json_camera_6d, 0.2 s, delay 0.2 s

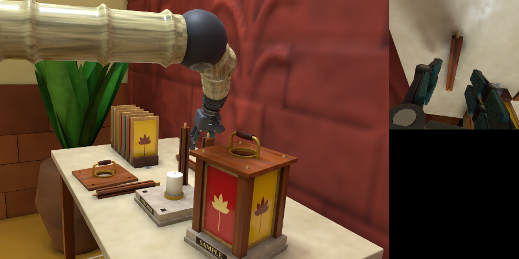R 18 58 1276, -24 80 56, -92 1 -40, 52. Base. Camera 1233, 5 -97 -24
{"arm": {"position": [0.018, 0.058, 1.276], "rotation": [0.324, 0.605, -0.727, -0.916, 0.008, -0.401], "gripper": 0.052}, "base": [0.000, 0.000, 0.000]}

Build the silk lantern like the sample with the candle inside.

{"arm": {"position": [0.015, 0.076, 1.292], "rotation": [0.462, 0.553, -0.693, -0.858, 0.081, -0.507], "gripper": 0.052}, "base": [0.000, 0.000, 0.000]}
